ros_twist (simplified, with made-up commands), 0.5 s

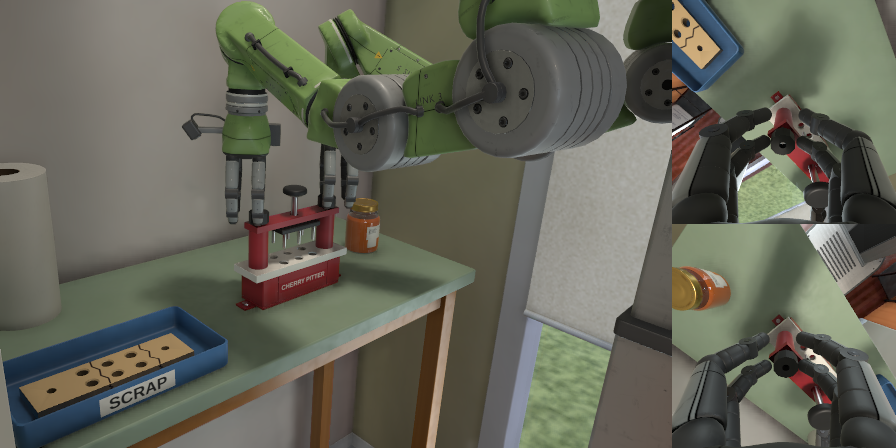R 452 -24 963, 0 0 -100, -77 64 0, 29, tips 18 -23 146, 18 21 146, -18 24 146, -18 -23 146. L 476 148 964, 0 0 -100, 77 -64 0, 29, tips 18 23 146, 18 -22 146, -18 -24 146, -18 24 146. Base. Camera -201 660 1246, 65 -68 -33, -71 -70 6

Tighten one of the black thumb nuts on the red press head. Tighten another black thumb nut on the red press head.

right_twist: {linear: {x: 0.035, y: -0.002, z: -0.001}, angular: {x: 0.00, y: 0.01, z: 2.22}}
right_gripper: {position: 0.034}
right_thumb: {thumb_x: 0.000, thumb_y: 0.000, thumb_z: 0.000}
right_index: {index_x: 0.000, index_y: 0.000, index_z: 0.000}
right_middle: {middle_x: 0.000, middle_y: -0.002, middle_z: 0.000}
right_ring: {ring_x: 0.000, ring_y: 0.003, ring_z: -0.001}
left_twist: {linear: {x: -0.038, y: 0.001, z: 0.001}, angular: {x: 0.00, y: -0.01, z: 2.22}}
left_gripper: {position: 0.035}
left_thumb: {thumb_x: 0.000, thumb_y: 0.000, thumb_z: 0.000}
left_index: {index_x: 0.000, index_y: 0.000, index_z: 0.000}
left_middle: {middle_x: 0.000, middle_y: 0.000, middle_z: 0.000}
left_ring: {ring_x: 0.000, ring_y: -0.001, ring_z: 0.000}
cmd_vel: {linear: {x: 0.000, y: 0.000}, angular: {z: 0.000}}
